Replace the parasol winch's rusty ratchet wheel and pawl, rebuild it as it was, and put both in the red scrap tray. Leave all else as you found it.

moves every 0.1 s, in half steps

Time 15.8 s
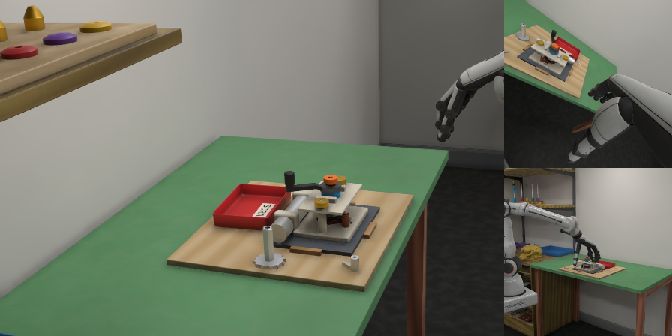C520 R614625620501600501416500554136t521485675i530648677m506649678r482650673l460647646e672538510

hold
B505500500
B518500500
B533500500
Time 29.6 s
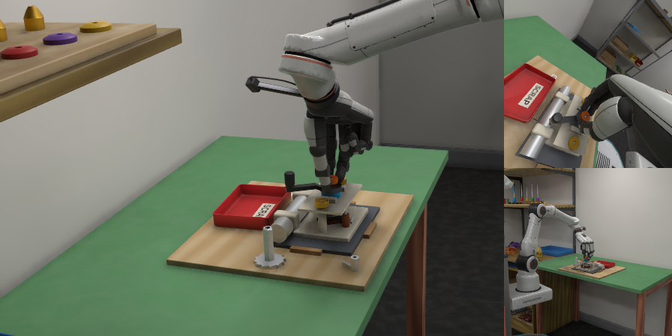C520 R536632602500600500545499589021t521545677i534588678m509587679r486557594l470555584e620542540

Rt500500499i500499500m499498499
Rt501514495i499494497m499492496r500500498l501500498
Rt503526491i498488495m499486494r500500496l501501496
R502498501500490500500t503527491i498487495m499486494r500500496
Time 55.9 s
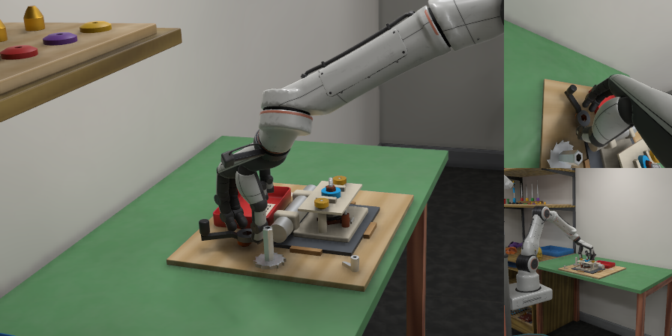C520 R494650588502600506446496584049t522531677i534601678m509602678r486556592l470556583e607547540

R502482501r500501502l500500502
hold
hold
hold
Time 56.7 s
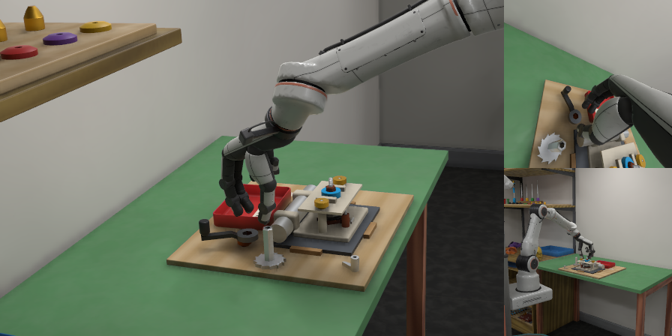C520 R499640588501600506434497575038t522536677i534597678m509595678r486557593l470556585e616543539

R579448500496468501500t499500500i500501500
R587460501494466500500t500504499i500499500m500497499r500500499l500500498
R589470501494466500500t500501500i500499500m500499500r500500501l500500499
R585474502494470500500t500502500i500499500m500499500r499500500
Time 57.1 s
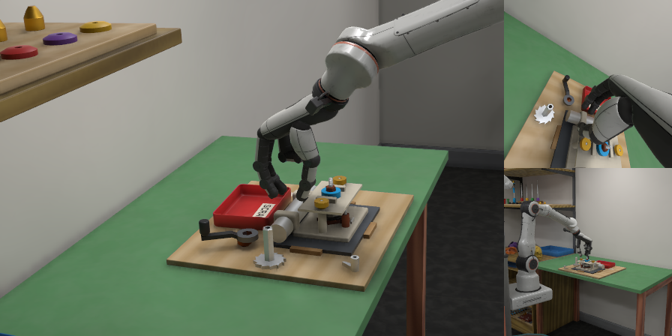C520 R515633588500600503419498559034t522539676i534596678m509593678r486557593l470556584e637538535

R577482500496474499500t500505499i500498499m500498499r500500498l500500498
R565490500496478499500t500499500i500501500m500501500r500500501l500500501
R546500501496482499500t500502500i500499500m500499500r501500500l501500500
R527506502496488499500t500505499i499498500m500498499r500501497l501501498
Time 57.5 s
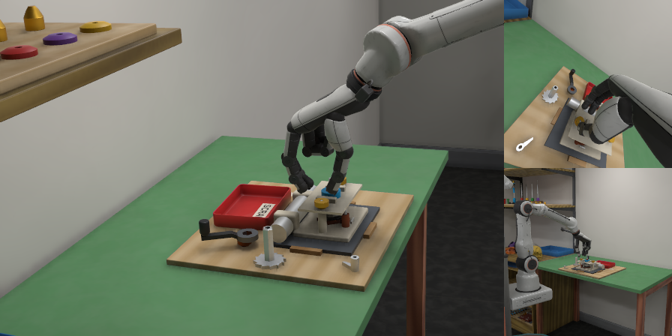C520 R529631588499600501410498544032t521540676i534595677m509593678r486557593l470556584e648537530

R512506501t501508498i499496499m500496498r500500496l501501496
Rt500497501i500500501m500502501r499500502l500499502
Rr500500503l500500503
Rr500500503l500500503
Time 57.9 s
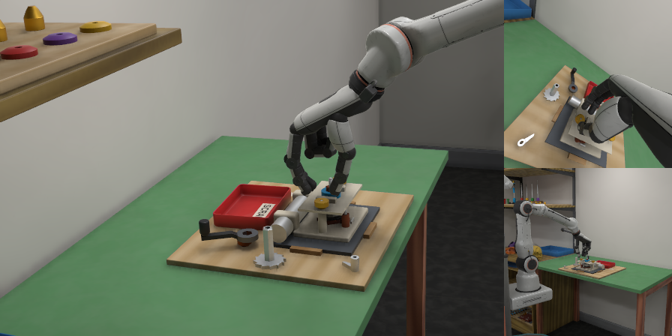C520 R531632588499600500409499542032t522540677i533594678m509593678r486557593l470556584e649537530

Rl500500501
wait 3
R502518499
R502534499501500498500
R502534501
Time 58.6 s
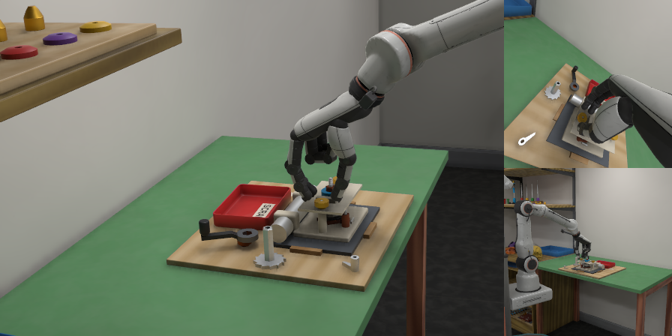C520 R531636588500600500409500542033t522540677i533594678m509593678r486557594l470556585e647537531

R500522500
R500510500
R502504499
hold
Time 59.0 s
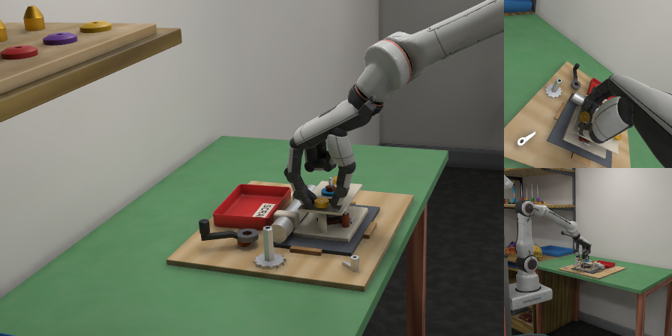C520 R531638588500600500409500542033t521540677i533594678m509593678r486557594l470556585e646537531

Rm500501500
Rt500503500i500496500m500497500
Rt500505500i500494500m500494500
Rt500506500i500494500
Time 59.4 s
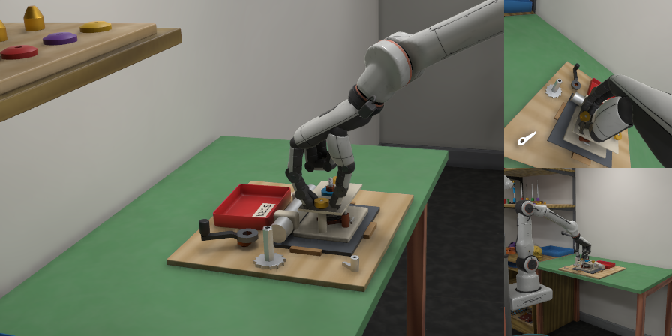C520 R531638588500600500409500542028t522542677i533591678m509591678r486557594l470556585e646537531

Rt500505500i500494500m500494500
Rt500505500i500494500m500494500
Rt500501499i500496499m500499499
Rt501515495i499492497m499493496r500500498l501500498
Rt503530489i498486494m499486493r500500496l501500496
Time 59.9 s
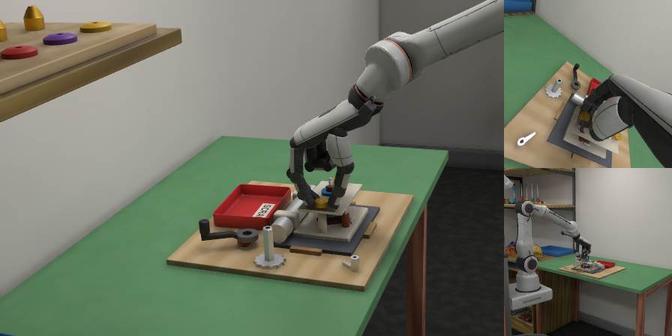C520 R530638588500600500409500542020t522545676i534586678m509586678r486557593l470556584e646537531

R502504499498498499500t504541483i496480492m499481491r500500496
R502502501498484499500t504539484r500500496l501501496
R502500501500470500500r500500496l501501496
R502500501500462500500i497481493r500500496
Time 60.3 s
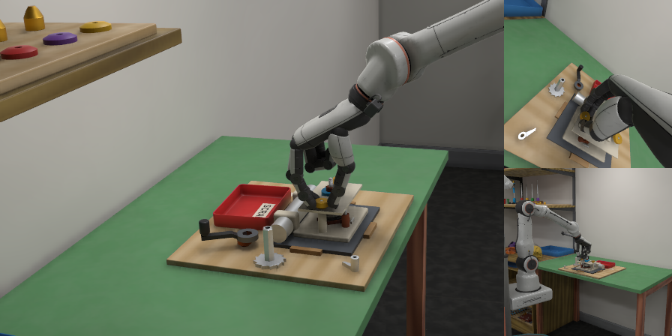C520 R531638588500600500405500532017t522547676i533585678m509586677r486557588l470557579e645537532

R502500501500458500500r500501496l500501497
R501498502499456502500r499501496l500501497
R501498502498456501500
R501496502498458499500r499501497l500501497
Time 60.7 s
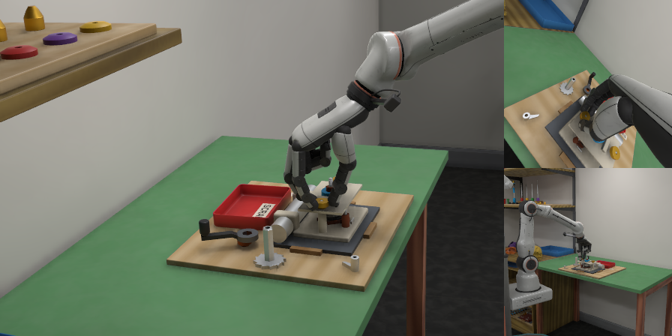C520 R531638588500600501400500500017t522547676i534585678m509586678r486557583l470558575e641538535

R501496502498460499500
R501496502499472502500
R501496502499486502500r500502498l500501499
hold
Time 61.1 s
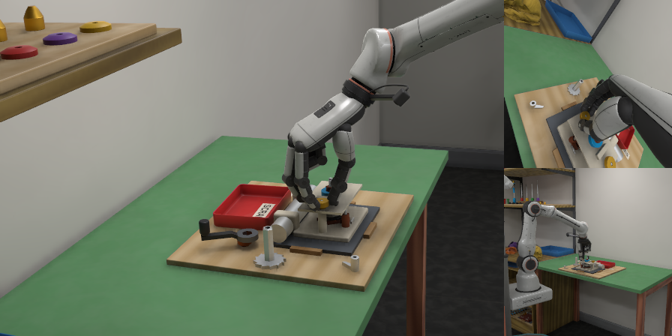C520 R531638588500600501402500480017t522547676i534585678m509586678r486558581l469559573e637538539

hold
Rt502525492i498487496m499488495
Rt500506498i499497499m500497499
Rt500499500i500501500m500501500r500499500
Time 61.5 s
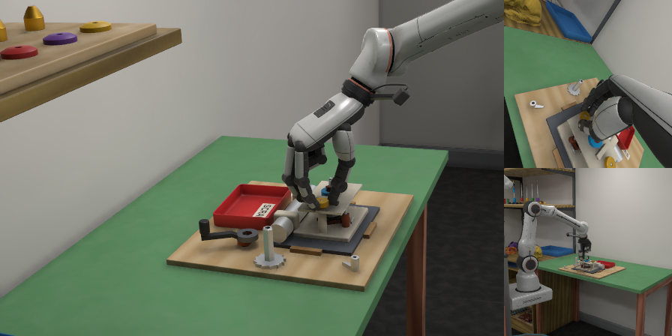C520 R531638588500600500402500479018t523546676i534586678m509586678r486560580l469560572e637538539

Rt500499500i500501500m500501500
Rt500499500i500501500m500502500
Rt499498500i500502500m500502500
Rt498494500i499506500m500506500r500499503l501498503
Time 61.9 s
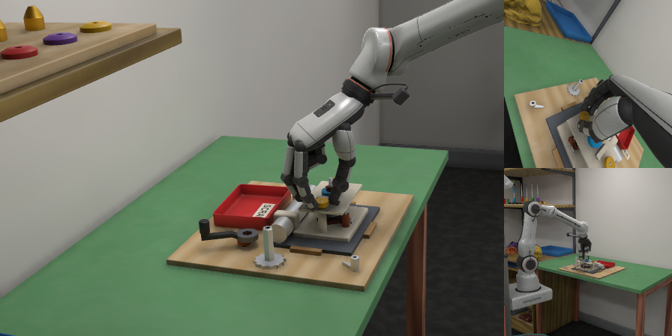C520 R531638588500600500402500479023t524544676i534589678m509589678r486559580l469559572e637538539

Rt498493500i499506500r500498505l500498503
Rt497493501r500499510l501497508
Rt497493501i500501500l500499505
R502500501501504498500t496493501r500500505
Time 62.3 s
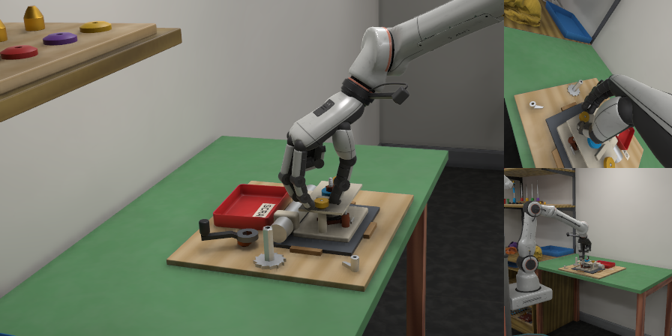C520 R530638588500600500402500479031t523541676i533594678m509594678r486557589l469556580e637538539

R504500501501516498500t496493501r500500503l501500502
R504500501500526500500r500500503l501500502
R502500499499530502500t496495501l500500502
R501500498500530500500t498498500l500500502
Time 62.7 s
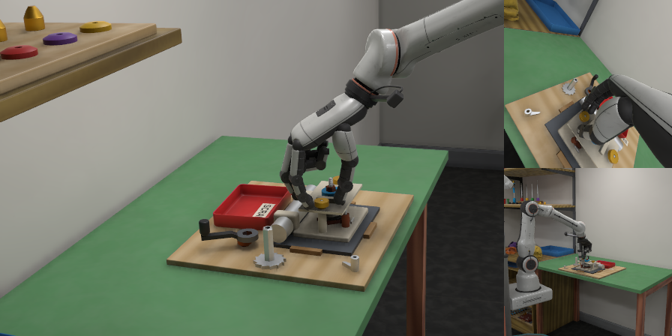C520 R531638588500600500400500499038t519534677i534594678m509594678r486557593l469556582e640538536

R501498498500530500500t500502500r500500501
R502498499500530500500t502504500l501499502
R502498499502530499500t502504500
R499498502502530499500
